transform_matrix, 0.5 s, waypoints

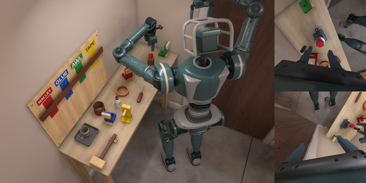R 395 -133 504, 0 0 -100, 0 100 0, 110. L 467 172 255, 0 -1 -100, -99 -15 0, 52. Base. Camera -795 513 1421, 60 -10 -79, -23 -97 -4
right matrix: -1.000 0.000 0.000 0.395 0.000 1.000 0.000 -0.133 0.000 0.000 -1.000 0.504; gripper: 0.110
left matrix: 0.145 -0.989 0.000 0.467 -0.989 -0.145 -0.006 0.172 0.006 0.001 -1.000 0.255; gripper: 0.052
base: 0.000 0.000 0.000

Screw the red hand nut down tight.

done
